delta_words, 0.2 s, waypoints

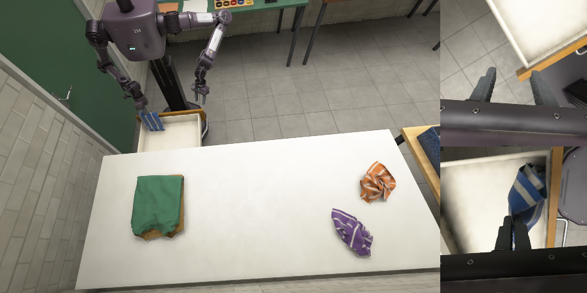R -624 1151 869, 2 97 -26, -6 26 96, 3. L -233 1113 918, -17 94 -30, -85 1 52, 50. Base. Camera 2014, -8 89 45, 100 9 0

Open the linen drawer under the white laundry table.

R right 1 down 8 near 22 tipaway 1 close 3 L right 0 open 1 B500500500
